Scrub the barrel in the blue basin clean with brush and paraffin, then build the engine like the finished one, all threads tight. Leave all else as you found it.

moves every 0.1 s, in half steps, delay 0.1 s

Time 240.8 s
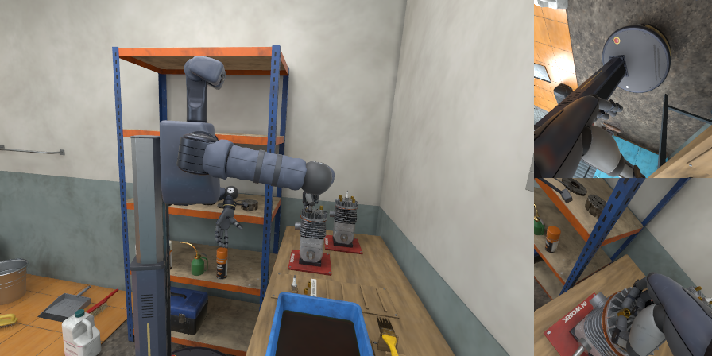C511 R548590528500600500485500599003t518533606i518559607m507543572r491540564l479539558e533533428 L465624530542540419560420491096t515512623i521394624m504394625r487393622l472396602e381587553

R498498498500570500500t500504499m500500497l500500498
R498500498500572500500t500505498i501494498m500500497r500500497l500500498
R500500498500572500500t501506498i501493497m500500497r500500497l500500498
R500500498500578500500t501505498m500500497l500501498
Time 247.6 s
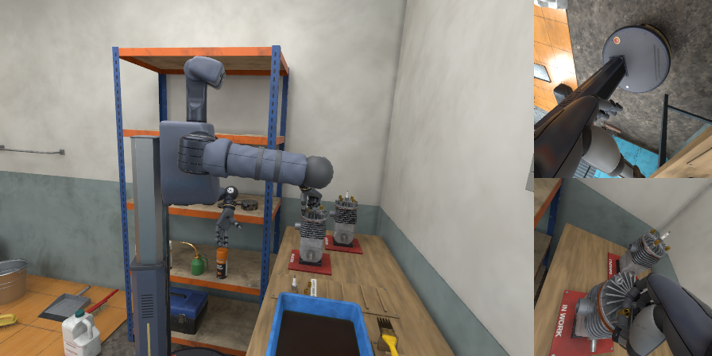C511 R547590528500600500566500575001t518535606i518559607m506543565r491541558l479539553e534529428 L465623530542540419560420491096t515512623i521394624m504394625r487393622l472396602e381587553

R498500500500608500500
R498500500498610500500e490514591
R498500498498610500500t500505498i501494497m500501499r500501499l500501499
R498500498498592500500t500503499i501496499
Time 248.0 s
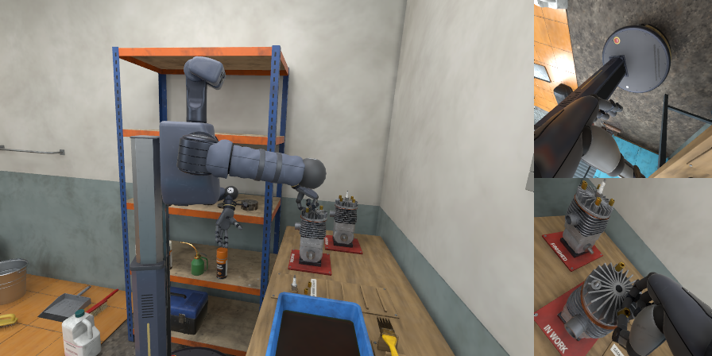C511 R547589528501600501600499504002t518535606i518559607m506544564r490542557l479540552e533533443 L465624530542540419560420491096t515512623i521394624m504394625r487393622l472396602e381587553

R498500498498550500500t500501500i500499500m500499500r500499500l500499500
R498500498500500500500t500499500i500501500m500499501r500499501l500499501
R500502498500444502500t500497500i499503499e514482453
R502502498498406502500t500496500i499503499
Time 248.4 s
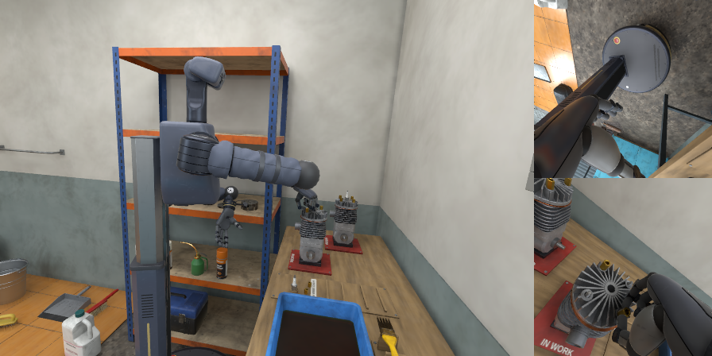C511 R547590528501600501598499482003t518534606i518561608m506544564r490541557l478540552e530536453 L465624530542540419560420492096t515512623i521394624m504394625r487393622l472396602e381587553

R500500498498392500500
R500498500500390500500i500502500m500500503r500500502l501500502e510482411
R500500500502392500500t500499500m500500506r500498503l501498503
R500500500502400500500m500500506r500499506l501499505e503472440
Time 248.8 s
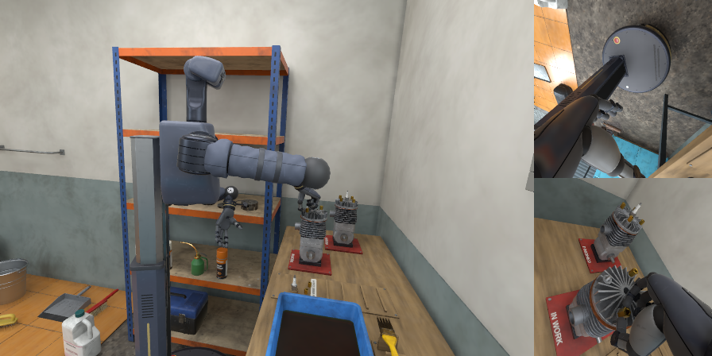C511 R547590528500600499582500558008t518531606i518564607m506544566r490541559l478540553e534531435 L465623529542540419560420491096t515512623i521394624m504394625r487393622l472396602e381587553

R500500500500412502500i500500501m500500506 Le500502500
R502496502500424502500i500500501m500500504l500500503
R502496502502430500500t500504500i500496500m500500503r500500503l500500503
R500500502502432500500i501495500
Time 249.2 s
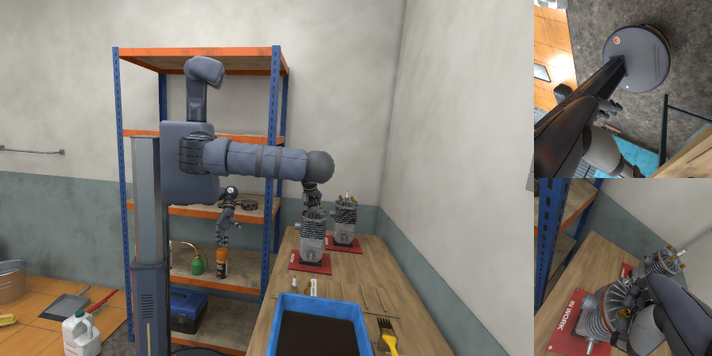C511 R547590528500600499531501595008t518530606i518564608m506543573r490540564l479539558e534526427 L465623530542540419560420492096t515512623i521394624m504394625r487393622l472396602e381587553

R502498502502432500500t500501500i500498499l500501501
R500500500500434500500t500503498i500497498m500500498r500501498l500501498
R500500502500456500500t500505497i500496497m500500497r500500497l501500497
R498500502500486500500t501506498i501495498m500500497r500500497l501501497
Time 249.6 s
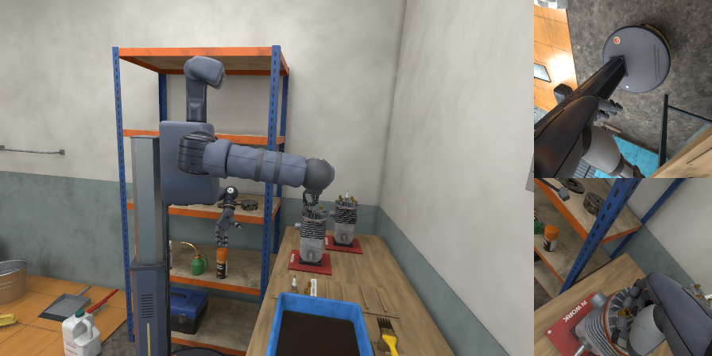C511 R548590528501600500488500599004t518533606i518560607m506543573r490540565l478539559e534531428 L465623529542540419560420491096t515512623i521394624m504394625r487393622l472396602e381587553

R498500500500522500500m500500497r500500497l501501497
R500500498500554500500t501506498i501495499m500500497r500500497
R498500498500568500500t500507497i501495498m500500497r500500497l500500498e501470480
R498500498500568500500m500500497r500500497l500500498
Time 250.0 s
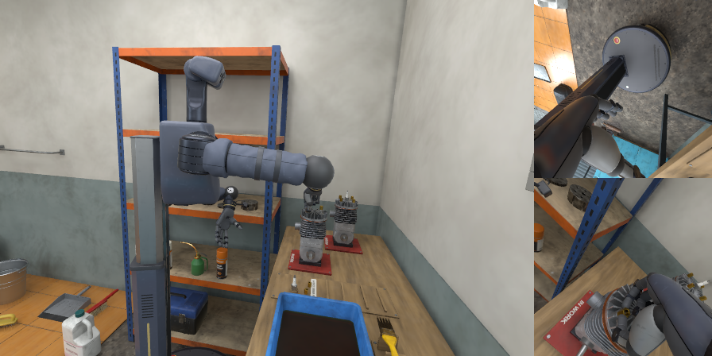C511 R548590528500600500500500600002t518534606i519559607m506544569r490540561l479540555e534529427 L465623529542540419560420491096t515512623i521394624m504394625r487393622l472396602e381587553

R498502500500568500500i501494497m500500497l500500498
R498502500500568500500m500500497r500501498l500501498
R498500500500576500500
R500500500500590500500t501506498m500501498r500501498l500501498e500510546
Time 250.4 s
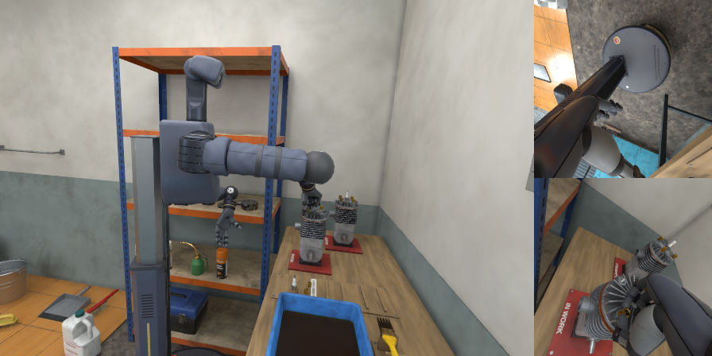C511 R547590528500600500556500583001t518535605i519560607m506544565r490541558l478541552e534526427 L465624530542540419560420491096t515512623i521394624m504394625r487393622l472396602e381586553

R500500500500600500500 Le500506502
R498500500500606500500e495512578
R498500500498608500500m500501499r499502499
R500500500498610500500
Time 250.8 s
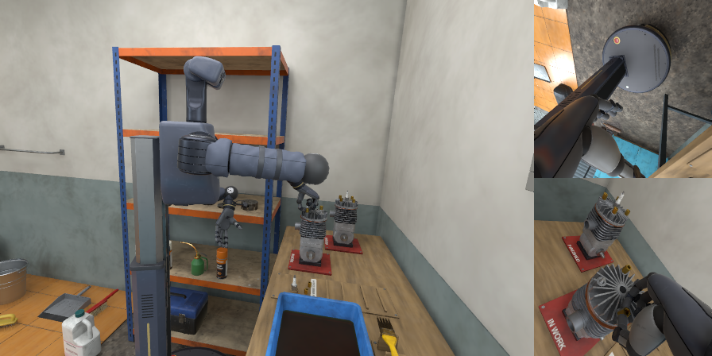C511 R547589528500600501597500522002t518535606i519560607m506545563r490541556l478542551e534529439 L465623529542540419560420491096t515512623i521394624m504394625r487393622l472396602e381587553

R498500498498590500500t500503498i500496498r500501500e479520581
R498500498498546500500t500501500i500499500m500499501r501499500
R500502498498492500500t500499500i500502500
R500502498498438502500t500497501i500503500r500499500
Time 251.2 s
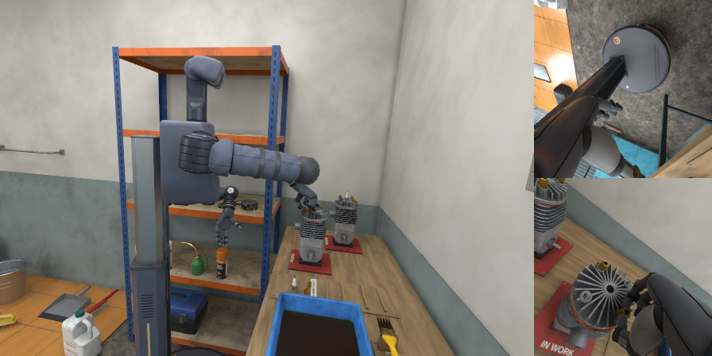C511 R547589528501600500596499472003t518535606i518560608m506545563r490542556l478542551e530532454 L465624530542540419560420492096t515512623i521394624m504394625r487393622l472396602e381587553

R500500498500404502500t500496500i500504500e520476415
R502500498500394500500
R500500498500392500500m500499504r500499504l500500503
R500500500500392502500t500499500m500500506l500499503e505482422
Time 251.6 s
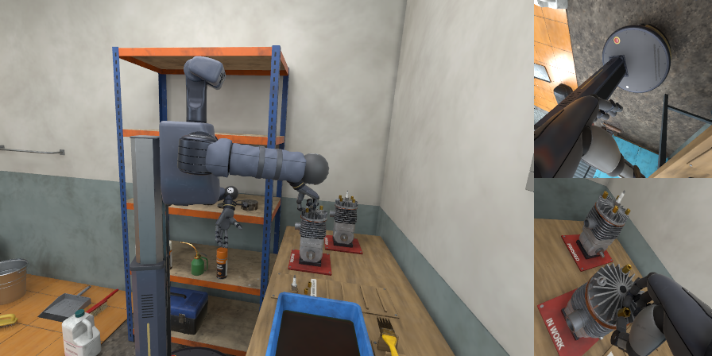C511 R547590528501600500595500532008t518531606i518564608m506544564r490541556l478542551e533529440 L465624529542540419560420491096t515512623i521394624m504394625r487393622l472396602e381587553

R500498500500400500500t500499500m500500506r500499507l501498506e502470444
R500498502502416500500i499500500m500500506l500499503e501470468
R502498502502428502500r500499503l500500503
R502498500500432502500t499505500i500495500m500500503r499500503l500499503
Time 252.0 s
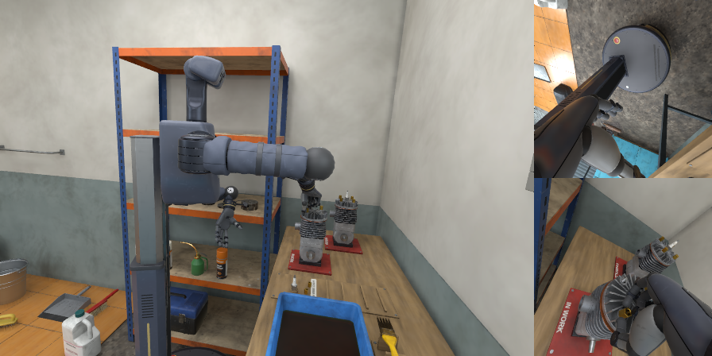C511 R547590528500600499543501590009t518530606i518564608m506544572r491540563l478540556e534524428 L465624529542540419560420491096t515512623i521394624m504394625r487393622l472396602e381587553

R504498502502434500500m500500502
R502500502502434500500t500501500i500499499
R500500502500434500500t500501499i500499499m500500499r500501500l501500500e497552516
R498500502500454500500t501504498i501497498m500500497r500500497l501501498
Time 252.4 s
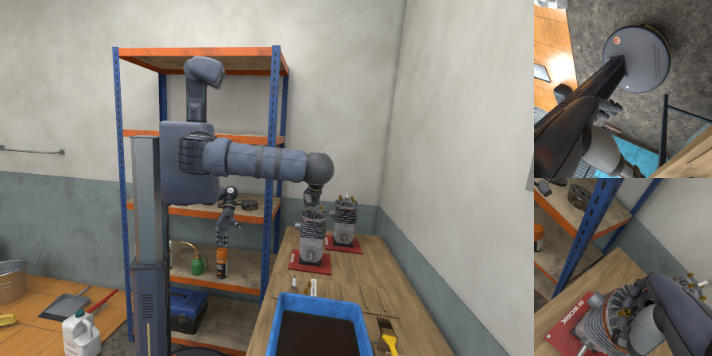C511 R548590528500600500500500600004t517533606i518561608m506543574r490540566l478539559e534527427 L465623529542540419560420491096t515512623i521394624m504394625r487393622l472396602e381587553

Rt501506497i501495497
R498498500500496500500i501496498m500500497r500500497l501500497
Rt500504498i500497499m500500497r500500497l501500498
Rt500502500i500499500m500500497l500500498
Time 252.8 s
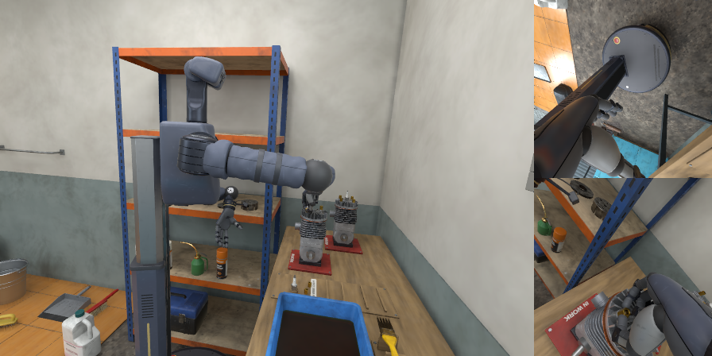C511 R548590528500600500480500598002t518535605i519559607m506543570r490540563l479540556e534532429 L465623530542540419560420491096t515512623i521394624m504394625r487393622l472396602e381587553

Rm500500497r500500497l500500498
Rm500500497r500501498
Rm500501498l500501498
R500500502500512500500t500503499i500498500l500501499
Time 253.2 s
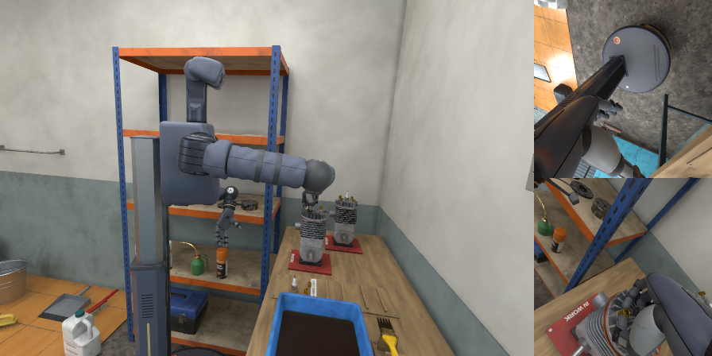C511 R547590528500600500480500598002t518534606i518560607m506544566r490540560l479540554e534532429 L465623529542540419560420491096t515512623i521394624m504394625r487393622l472396602e381587553

R500500500500540498500r500501499
R500500500500562498500r500501499e501478480
R498500500500570500500e497510480
R498502500500574502500t501504498i501497498r500501499e493544488
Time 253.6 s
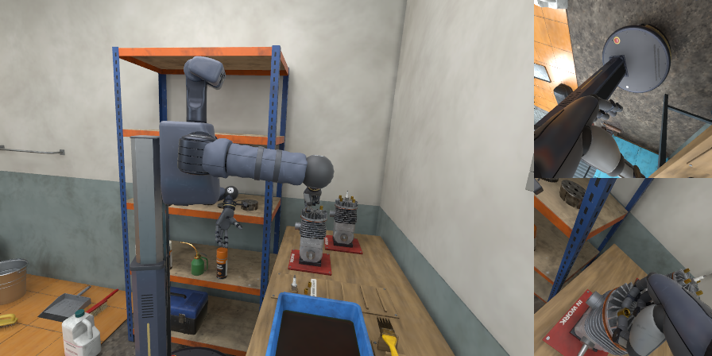C511 R548590528501600500513500599003t517534606i518560608m506544566r490541559l478541553e534529427 L465623530542540419560420491096t515512623i521394624m504394625r487393622l472396602e381587553

R500502500500578500500i501496498m500500499l500501499e490564502
R500502500500586500500t501505498m500500498r500501498e489564520
R500500498500598500500t501506497i501495497l500501498
R500500498500608500500t501507497i501494497m500501498
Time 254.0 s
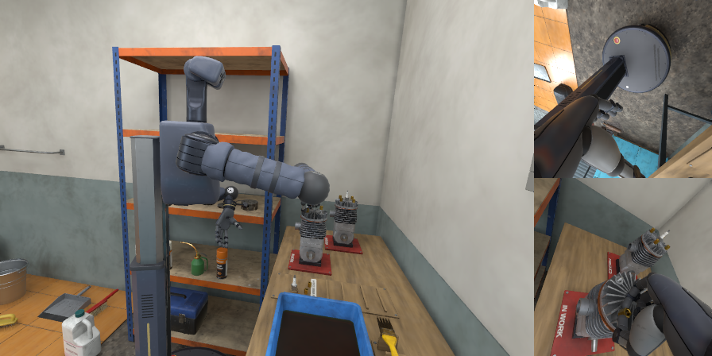C511 R547590528500600500568500574003t517535606i519560608m506544564r490542557l478542552e532540427 L465624529542540419560420491096t515512623i521394624m504394625r487393622l472396602e381587553

R500500498498610500500t501506497e494510584
R500500498500586500500t500503499i500496499
R500500496500542498500t500499500i500499500m500499501l500500501
R500500494498512500500t500498500i500502500
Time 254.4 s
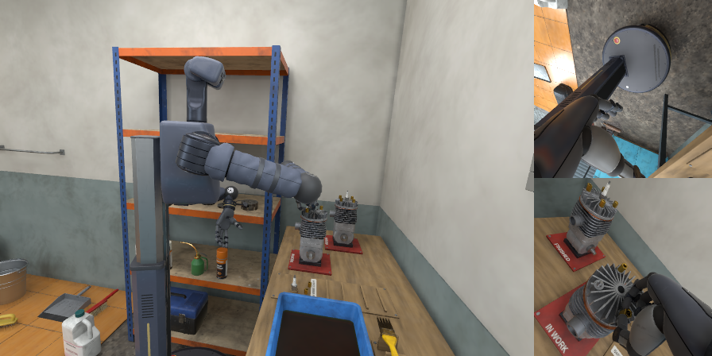C511 R547590529501600501599499514002t518535606i519560608m506545563r490543556l478542551e530544442 L465624530542540419560420492096t515512623i521394624m504394625r487393622l472396602e381587553

Rt500496502i500504500
Rt500497500
hold
Rt500498500m500499504r500500503l501498502
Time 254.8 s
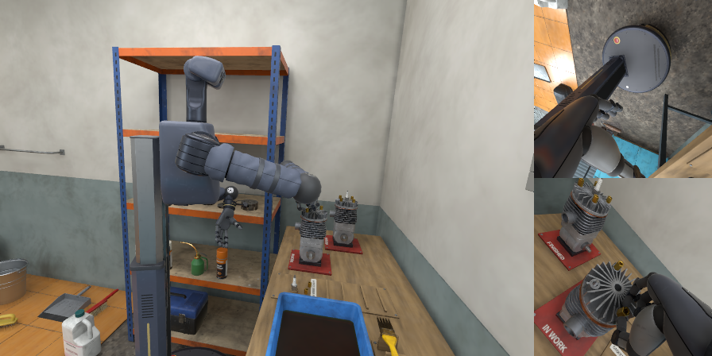C511 R547590527500600500599500512007t518532606i519563608m506544564r490543557l478542552e530544444 L465623529542540419560420491096t515512623i521394624m504394625r487393622l472396602e381587553

Rt500498500i499501500m500500506r500499504l500499503
R500496498t500496500i499503500m500499507l501498505e502494498
R500476496500498500500m500500506r500498504e506480496
R500456494500496500500r500498504l501499504
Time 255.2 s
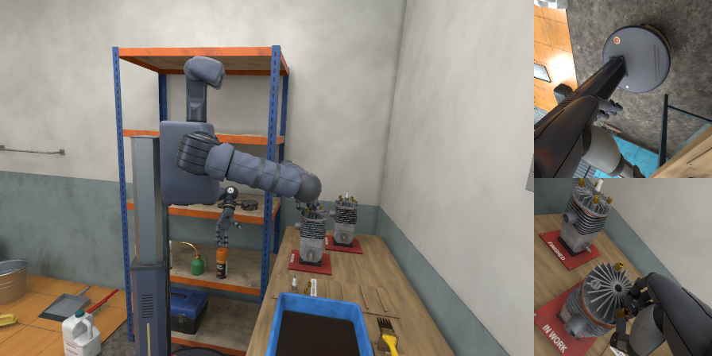C511 R547589527500600500599500512011t518529606i518565608m506543571r490541561l478540556e530544444 L465623530542540419560420491096t515512623i521394624m504394625r487393622l472396602e381587553

R499458484500486500500l500500502
R501474470500476500500m500500501r500500502l500500502
R502486460500470500500r500500502
R502490456502466500500
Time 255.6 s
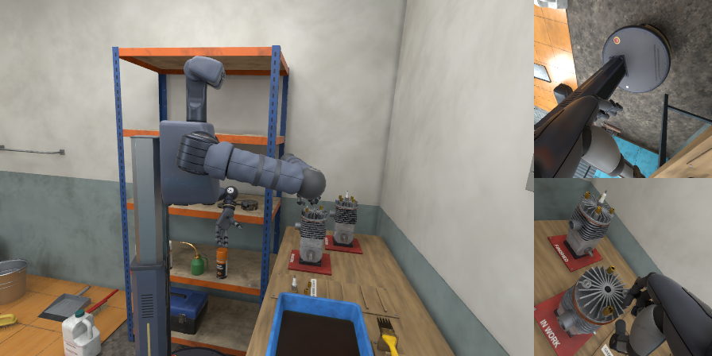C511 R547582524501600500598499522013t518527606i518566608m506543574r490540564l479539559e532539438 L465624530542540419560420492096t515512623i521394624m504394625r487393622l472396602e381587553

R502494454500466500500
R502494456500466502500
R502496458500464502500
R500498454500462500500e489488426
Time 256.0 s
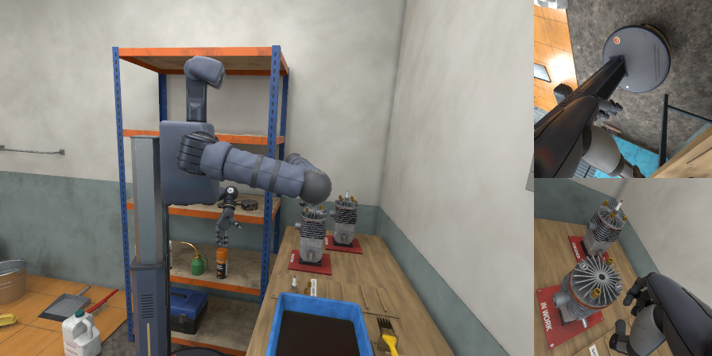C511 R548580513500600500587500549013t518527606i518566608m506543574r490540566l479539560e532538422 L465623530542540419560420492096t515512623i521394624m504394625r487393622l472396602e381587553

R500504454500464500500e485490429
R502510456500464500500e481498433
R502516460500464500500e479502439
R500522464500464502500e480502445
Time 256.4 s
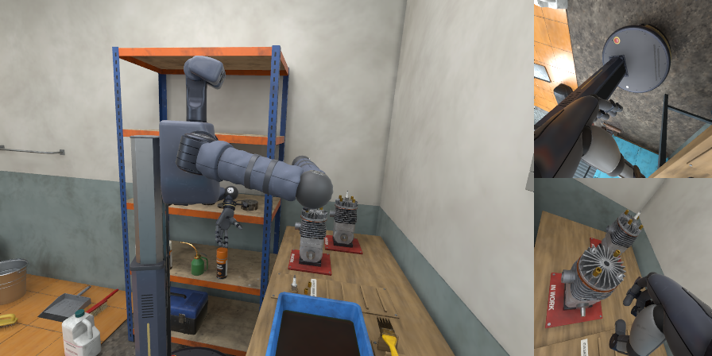C511 R548581503501600500570499572013t518527606i518566608m506543574r490540566l479539560e529537406 L465624529542540419560420491096t515512623i521394624m504394625r487393622l472396602e381587553

R501530468500466502500e480504453
R501536470500468500500e482504463
R501542472500468500500
R501550474500468500500
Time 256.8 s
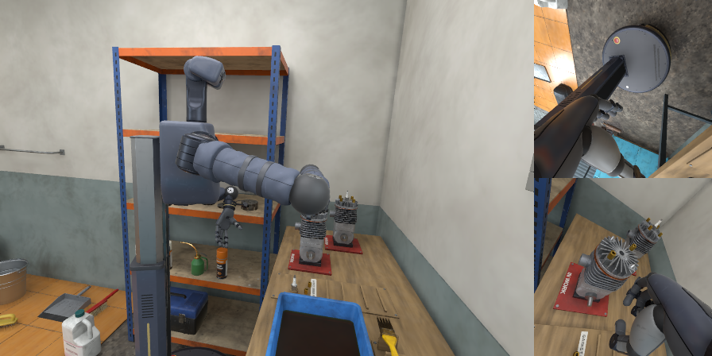C511 R548588496500600500549500587013t518527606i518566608m506543574r490540566l479539560e525537396 L465624530542540419560420491096t515512623i521394624m504394625r487393622l472396602e381587553

R501558476500468500500
R501566478500468500500
R501572480500468500500
R499576480500466500500
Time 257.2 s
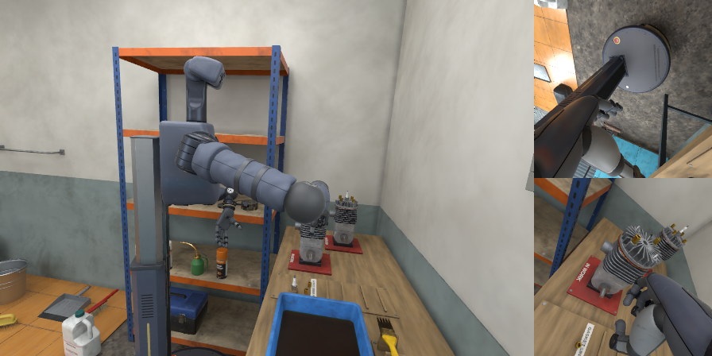C511 R549602491500600500526500596013t518527606i518566608m506543574r490540566l479539560e521541392 L465623530542540419560420491096t515512623i521394624m504394625r487393622l472396602e381587553

R499576478500466500500
R501576478500466500500
R501576478500466498500
R499576480500466498500
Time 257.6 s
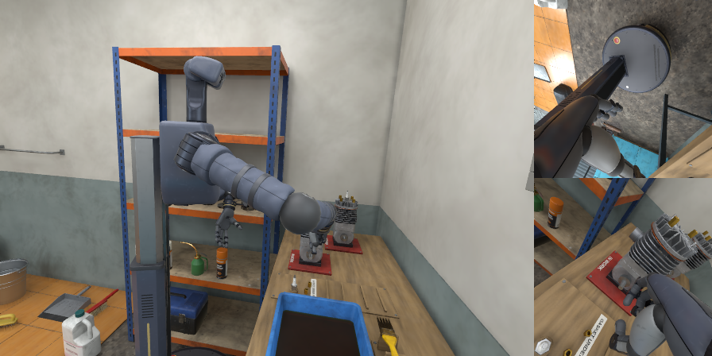C511 R549619486499600500501500600013t518527606i518566608m506543574r490540566l479539560e520548393 L465623530542540419560420491096t515512623i521394624m504394625r487393622l472396602e381587553

R499576484500472500500e495534520
R499574488500480500500e495534522
R500574494e493536524
R500570498e491536522
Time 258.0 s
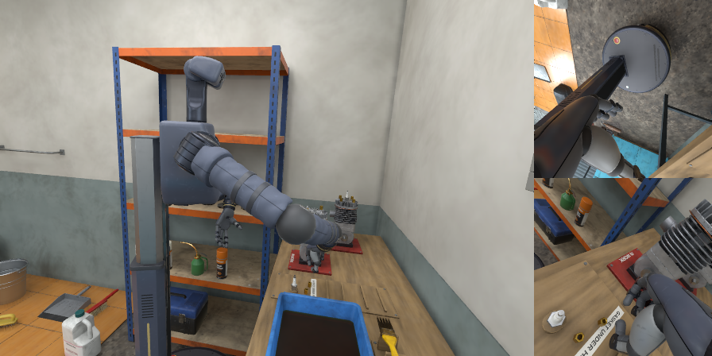C511 R548635483499600500483500599013t518527606i518566608m506543574r490540566l479539560e518556397 L465624530542540419560420491096t515512623i521394624m504394625r487393622l472396602e381587553

R500542500
R500512500
R500500500500498498500
hold
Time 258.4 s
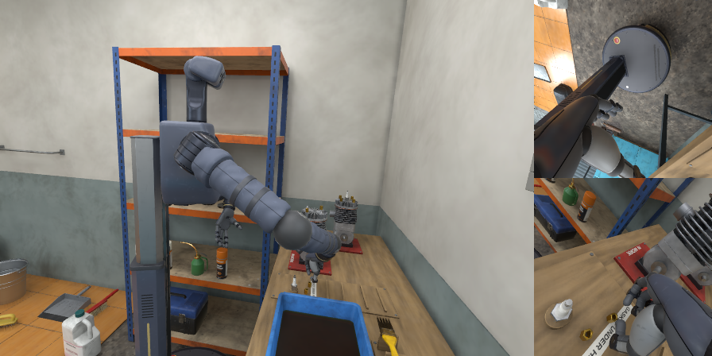C511 R549643483500600500482500598013t518527606i518566608m506543574r490540566l479539560e517561400 L465624530542540419560420491096t515512623i521394624m504394625r487393622l472396602e381587553

R500498500500500500500
hold
hold
hold
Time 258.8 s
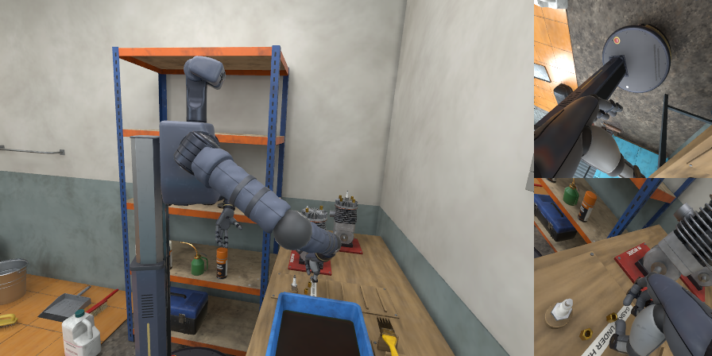C511 R548643483500600500482500598013t518527606i518566608m506543574r490540566l479539560e517561400 L465624530542540419560420491096t515512623i521394624m504394625r487393622l472396602e381587553

hold
hold
R500514500
R500528498
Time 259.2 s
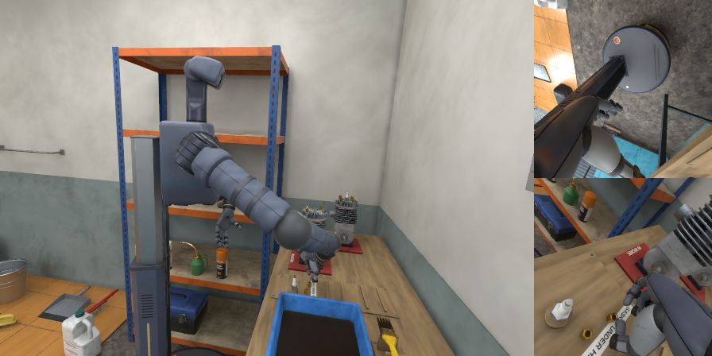C511 R549643483500600500482500598013t518527606i518566608m506543574r490540566l479539560e517561400 L465623530542540419560420491096t515512623i521394624m504394625r487393622l472396602e381587553

R498530498
R498524500
R500522500
R500520500
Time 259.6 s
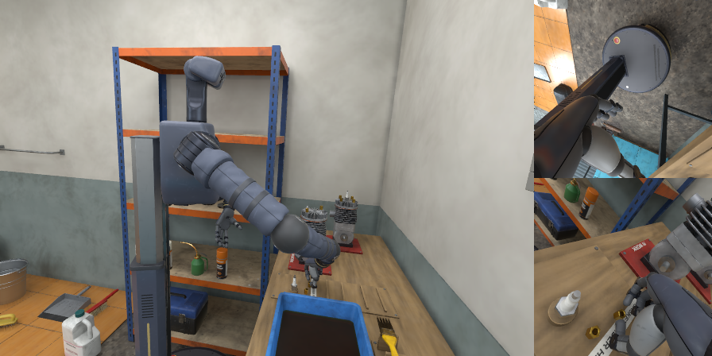C511 R548649483500600500482500598013t518527606i518566608m506543574r490540566l479539560e516564402 L465623530542540419560420491096t515512623i521394624m504394625r487393622l472396602e381587553

R500512500
hold
hold
R500500500t500504500i500496500
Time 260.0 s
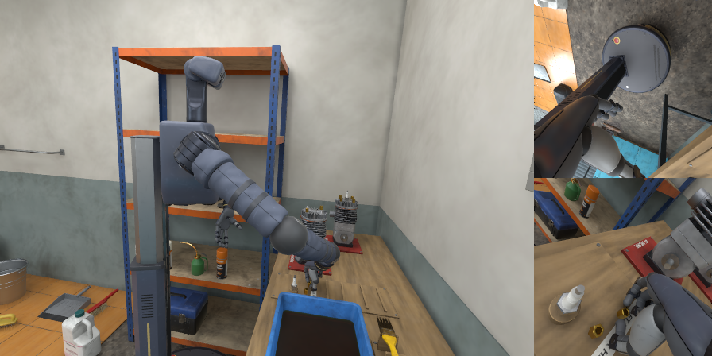C511 R548651483500600500482500598013t518527606i518566608m506543574r490540566l479539560e515566403 L465623530542540419560420491096t515512623i521394624m504394625r487393622l472396602e381587553

Rt500505500i501495500
Ri501495500
Ri501495500
Rt500501500i500495500
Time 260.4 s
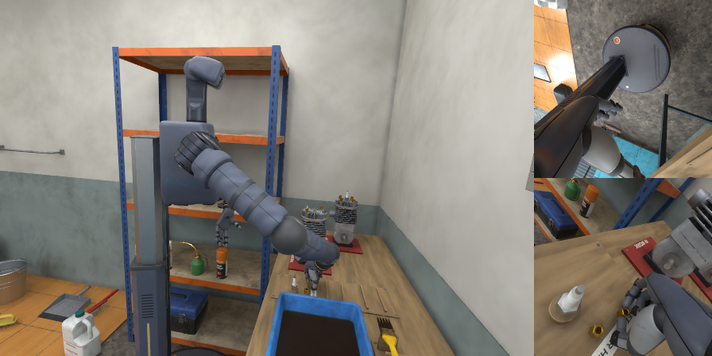C511 R548651483500600500482500598006t518532606i518562608m506543574r490540566l479539560e515566403 L465623530542540419560420491096t515512623i521394624m504394625r487393622l472396602e381587553

Rt500502500i500495500
Ri500499499
Rt500502499i500497498l500500499
Rt500505497i501494496m500500497r500500498l500500497
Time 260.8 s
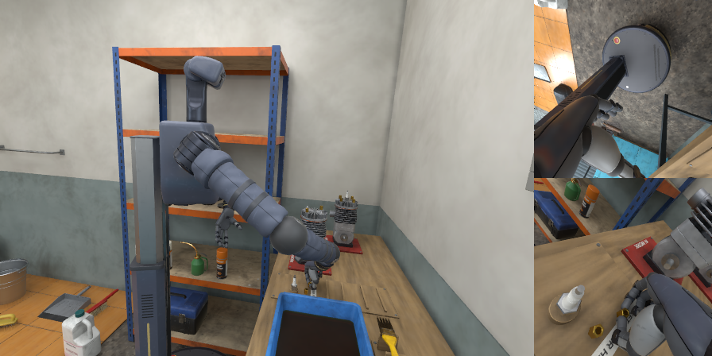C511 R548651483500600500482500598003t518533606i518558608m506543574r490540566l479539560e515566403 L465623530542540419560420491096t515512623i521394624m504394625r487393622l472396602e381587553

Rt501508496i502491495r500500497l501500497
Rm500500497
Rt501508496i502490495m500500497r500500497l501501498
Rm500500497r500500497l500500498
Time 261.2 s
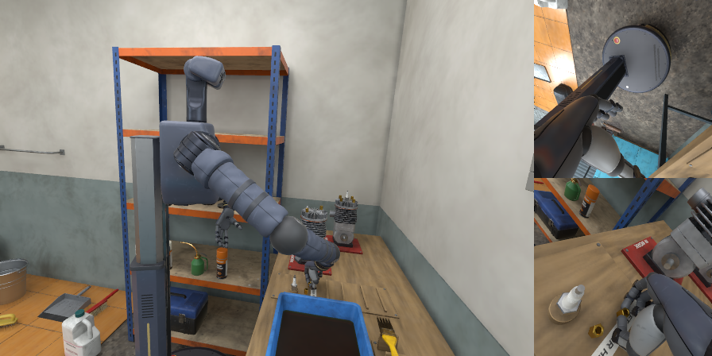C511 R548651483500600500482500598002t518534606i519558608m506543571r491540563l479539557e515566403 L465623530542540419560420491096t515512623i521394624m504394625r487393622l472396602e381587553

Rm500500497l500500498
Rm500500497r500500497l500500498
hold
Rm500500497r500501497l500501498
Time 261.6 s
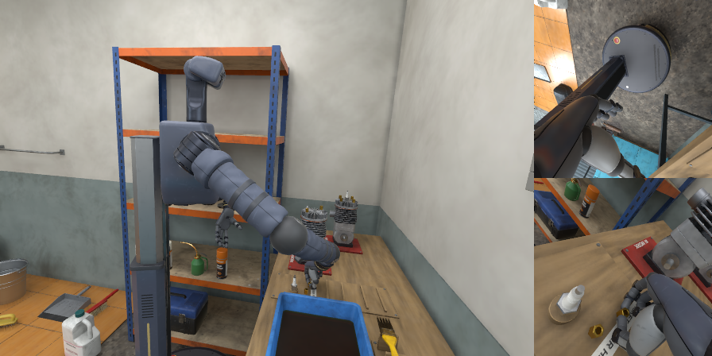C511 R548651483500600500482500598002t518534606i519558608m507543567r491540559l479540554e515566403 L465623530542540419560420491096t515512623i521394624m504394625r487393622l472396602e381587553

hold
hold
Rm500501498r499501499l500501499
hold
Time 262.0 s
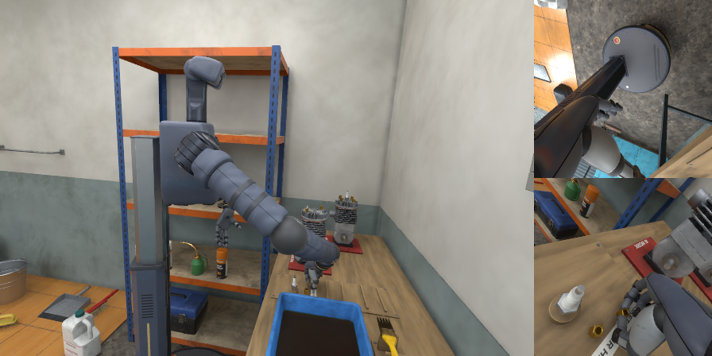C511 R548651483500600500482500598002t518534606i519558608m507543564r491540557l479541552e515566403 L465623530542540419560420491096t515512623i521394624m504394625r487393622l472396602e381587553

hold
R500464500m500501500r500502499
R500426502e515456471
R500410502e517448469
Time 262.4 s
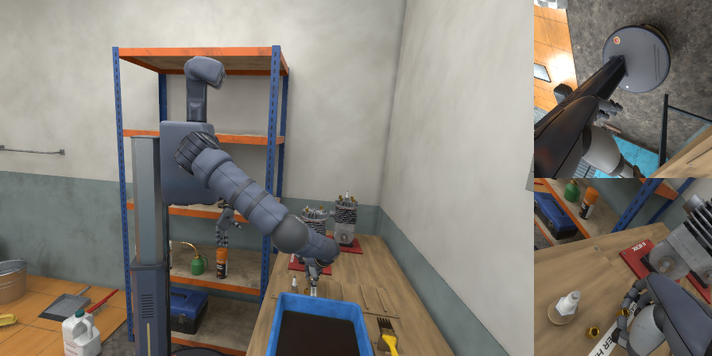C511 R549646483500600500482500598002t518534606i519558608m507545563r490542556l478541551e516565402 L465624530542540419560420492096t515512623i521394624m504394625r487393622l472396602e381587553

R498410502e515452473
R500408508e515456483
R503408516500498502500e516458491
R505404524500496502500e518458501
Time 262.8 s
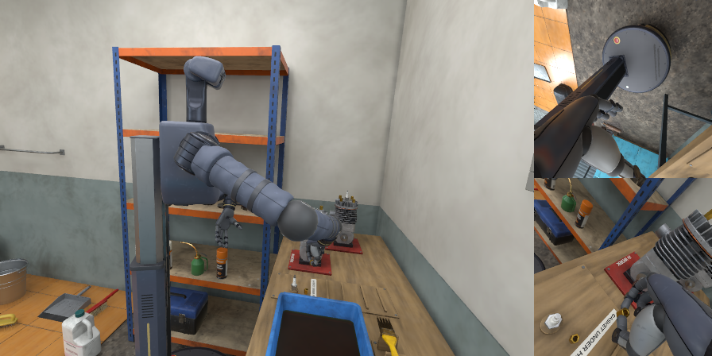C511 R548626484500600500482500598003t518534606i519558608m507545563r490543556l478541551e519554396 L465623529542540419560420491096t515512623i521394624m504394625r487393622l472396602e381587553

R503400528500496500500e520456507
R503398530500496500500e520456511
R503402530500496500500e521458515
R503408534500496500500
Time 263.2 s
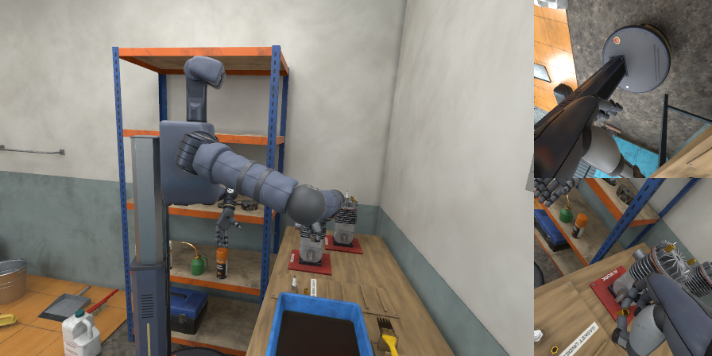C511 R549604490500600500479500598003t518534606i519558608m507545563r490543556l478541551e523544397 L465624530542540419560420491096t515512623i521394624m504394625r487393622l472396602e381587553

R504416542500496502500
R502430552498496502500
R501442560
R499456572500498500500
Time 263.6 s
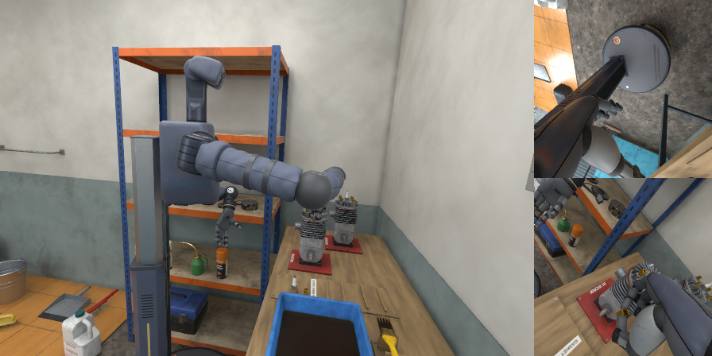C511 R550588499500600500476500597003t518534606i519558608m507545563r490543556l478541551e528537403 L465623529542540419560420491096t515512623i521394624m504394625r487393622l472396602e381587553

R497466580e523480573
R498478588500498500500e519482581
R498486592e514492585
R498494590500498500500e508496586
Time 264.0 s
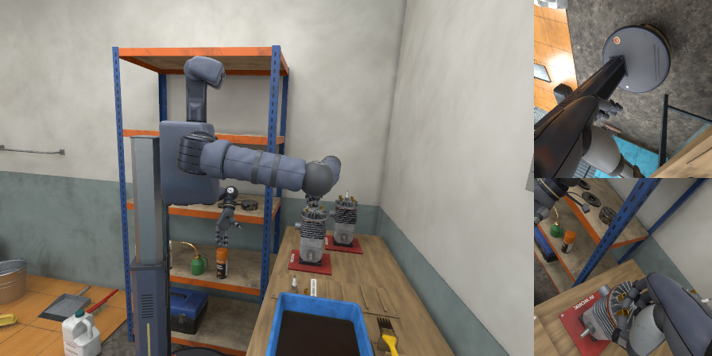C511 R549580519499600499475500597003t518534606i519558608m507545563r490543556l478541551e533532419 L465623529542540419560420491096t515512623i521394624m504394625r487393622l472396602e381587553

R500496582e504496582
R501504572502498498500e499498572
R505514562
R506520554
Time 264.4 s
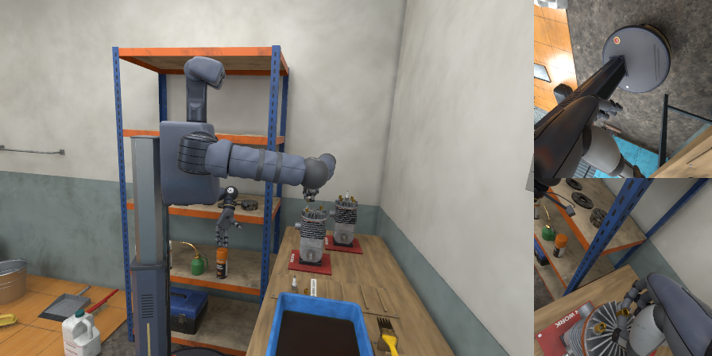C511 R549580536500600500473500596003t518534606i519558608m507545563r490543556l478541551e533532437 L465623530542540419560420492096t515512623i521394624m504394625r487393622l472396602e381587553

R508520544
R505512524
hold
R500500498
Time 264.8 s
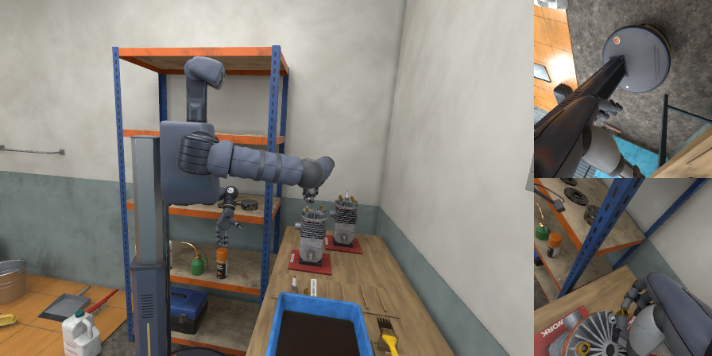C511 R551584544500600500473500596003t518534606i519558608m507545563r490543556l478541551e532534448 L465624530542540419560420492096t515512623i521394624m504394625r487393622l472396602e381587553

R500500498
hold
R500508502
R500518502
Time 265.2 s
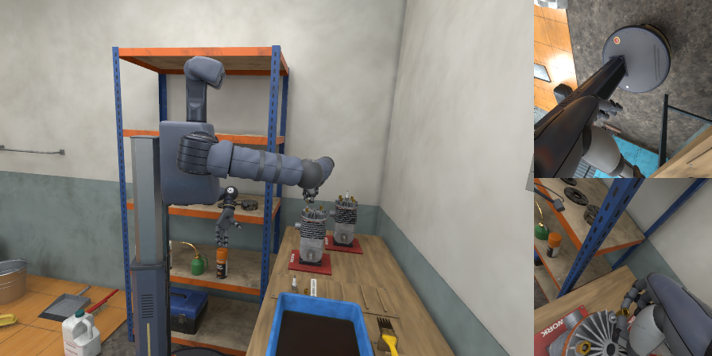C511 R551584544500600500473500596003t518534606i519558608m507545563r490543556l478541551e532534448 L465623529542540419560420491096t515512623i521394624m504394625r487393622l472396602e381587553

R502518500
R502514498
R500512500
R500512500
